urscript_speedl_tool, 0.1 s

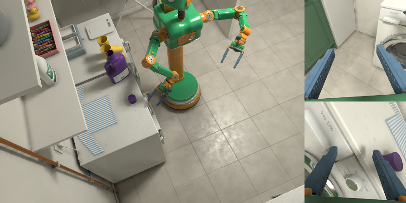R -170 1482 734, -67 51 -54, -73 -61 33, 64. L 332 1338 905, -50 42 -76, -84 0 54, 76. Camera 2366, -11 89 44, 99 12 0

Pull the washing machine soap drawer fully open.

speedl(in_tool([0.026, -0.072, 0.007, 0.03, 0.42, -1.01]), a=5) # right
rq_move(59) # right
speedl(in_tool([0.000, 0.000, 0.000, 0.00, 0.00, 0.00]), a=5) # left
rq_move(12) # left
